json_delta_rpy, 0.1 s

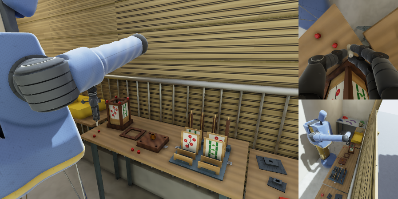R 468 352 85, 0 0 -100, 47 88 0, 1, tips 0 -12 176, 15 13 178, -15 10 178. Base. Camera -55 -762 595, 66 68 -31, 71 -71 -4

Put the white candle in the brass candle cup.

{"arm": {"position": {"x": -1.8, "y": -21.6, "z": 3.1}, "rotation": {"roll": 0.5, "pitch": 0.0, "yaw": 4.1}, "grip": 0.00}}
